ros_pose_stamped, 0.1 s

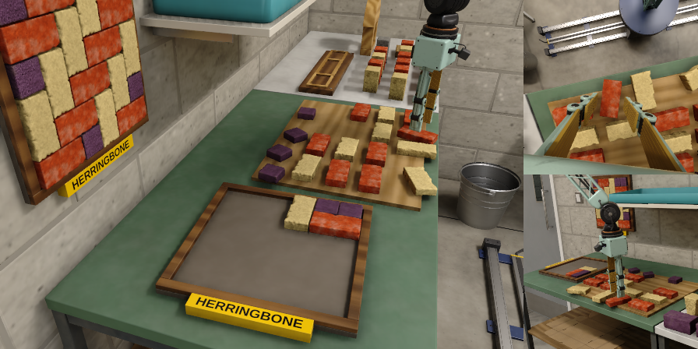R 563 -455 78, 0 1 -100, 35 94 1, 66. Base. Camera 621 846 622, 27 -81 -52, -95 -32 1
pose: {position: {x: 0.5634, y: -0.4553, z: 0.0781}, orientation: {x: -0.177, y: -0.984, z: -0.006, w: 0.000}}
gripper: {position: 0.0662}
base: {forward: 0.0000, left: 0.0000, turn_left: 0.000}

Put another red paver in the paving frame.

pose: {position: {x: 0.5637, y: -0.4562, z: 0.0731}, orientation: {x: -0.176, y: -0.984, z: 0.002, w: 0.001}}
base: {forward: 0.0000, left: 0.0001, turn_left: 0.000}
